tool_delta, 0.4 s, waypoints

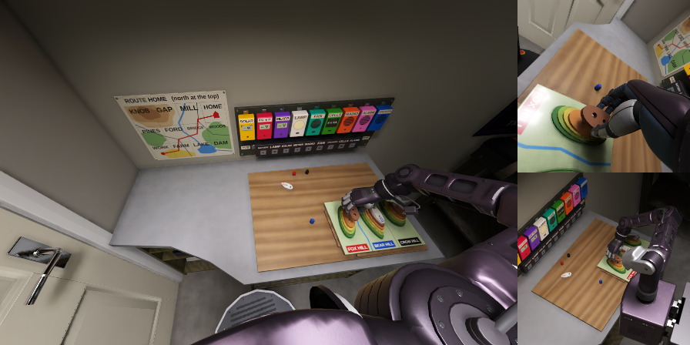R 343 564 291, 8 100 -5, -99 8 14, 27, tips 9 21 107, 20 60 106, 3 61 105, -11 69 102, -23 70 92. Base. Head -17 50. Camera 679, 0 77 64, 100 0 0

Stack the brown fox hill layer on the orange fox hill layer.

R499501515500500500485t502524494i499491498m500489496r500500500l500500500 B500500500
